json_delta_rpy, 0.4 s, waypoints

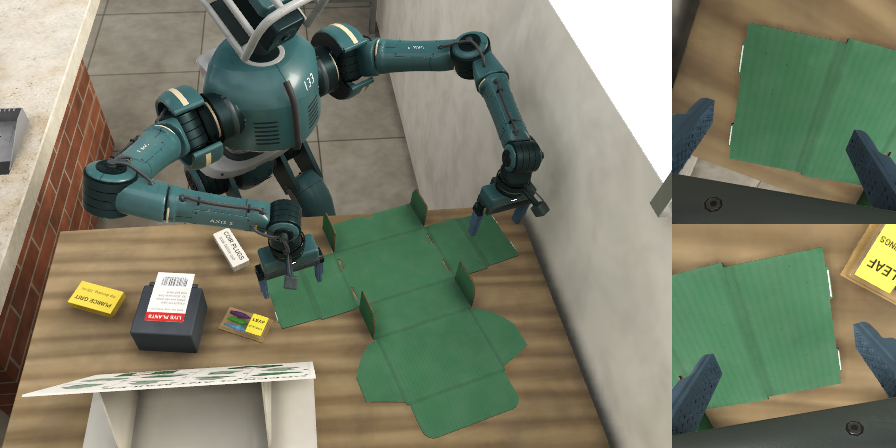R 428 -206 62, 1 3 -100, -29 -96 -3, 104. L 570 256 62, -1 -2 -100, -29 -96 3, 104. Base. Camera 996 -550 1061, -50 40 -77, 61 79 2

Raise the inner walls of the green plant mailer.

{"right": {"position": {"x": -1.6, "y": -0.4, "z": -45.8}, "rotation": {"roll": 0.0, "pitch": 0.1, "yaw": 0.0}}, "left": {"position": {"x": 0.0, "y": 1.2, "z": -46.7}, "rotation": {"roll": 0.0, "pitch": 0.2, "yaw": 0.0}}, "base": {"forward": 0.1, "left": 0.0, "turn_left": 0.0}}
